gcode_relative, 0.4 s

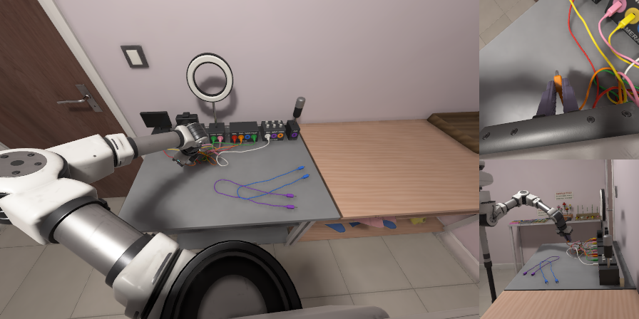R 740 202 882, 26 46 -85, 87 -49 1, 12. Base. Camera 248 -8 1412, 67 -6 -74, -9 -100 0

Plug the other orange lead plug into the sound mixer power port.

G91 G1 X-4.6 Y-96.5 Z8.6 A-0.4 B0.4 C-13.9 S0.0
